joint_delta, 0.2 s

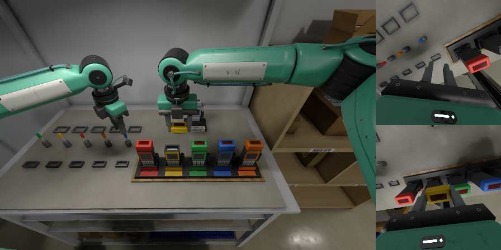R joints 107 11 -96 97 -74 86 -99, 508 62 217, 1 -1 -100, 7 -100 1, 54. L joints 96 58 -87 115 97 -97 24, 514 279 192, -1 0 -100, -56 -83 1, 25. Torso joints 613. Base. Camera 139 8 570, 74 5 -68, 7 -100 0

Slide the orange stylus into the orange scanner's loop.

R498476502521499488544490 L501520481481486515363500 T499 B500500500
